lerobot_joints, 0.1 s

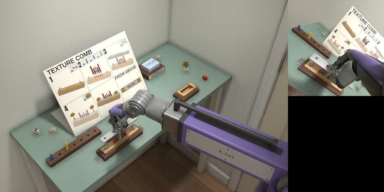R joints -3 89 40 -9 -53 16, 682 21 97, 0 0 -100, 99 -17 0, 20, tips 15 29 122, 24 64 123, 6 65 123, -8 28 65, -17 31 57. Torso joints 664. Base. Camera 115 638 1030, 43 -59 -68, -81 -59 0
{"j1.pos": -2.7, "j2.pos": 89.3, "j3.pos": 39.9, "j4.pos": -9.4, "j5.pos": -53.3, "j6.pos": 15.8, "grip.pos": 22, "thumb_x.pos": 15.2, "thumb_y.pos": 29.0, "thumb_z.pos": 122.0, "index_x.pos": 24.1, "index_y.pos": 64.2, "index_z.pos": 122.9, "middle_x.pos": 6.0, "middle_y.pos": 64.7, "middle_z.pos": 122.7, "ring_x.pos": -7.7, "ring_y.pos": 28.4, "ring_z.pos": 65.0, "little_x.pos": -17.0, "little_y.pos": 30.6, "little_z.pos": 57.0, "t1.pos": 664.3, "forward.pos": 0.0, "left.pos": 0.0, "turn_left.pos": 0.0}

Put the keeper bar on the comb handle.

{"j1.pos": -3.0, "j2.pos": 87.7, "j3.pos": 41.2, "j4.pos": -10.4, "j5.pos": -51.9, "j6.pos": 17.4, "grip.pos": 6, "thumb_x.pos": 18.1, "thumb_y.pos": 53.3, "thumb_z.pos": 112.1, "index_x.pos": 21.9, "index_y.pos": 51.0, "index_z.pos": 119.6, "middle_x.pos": 5.3, "middle_y.pos": 53.6, "middle_z.pos": 118.0, "ring_x.pos": -7.9, "ring_y.pos": 28.2, "ring_z.pos": 64.6, "little_x.pos": -16.3, "little_y.pos": 30.3, "little_z.pos": 58.4, "t1.pos": 664.2, "forward.pos": -0.3, "left.pos": -0.1, "turn_left.pos": 0.0}
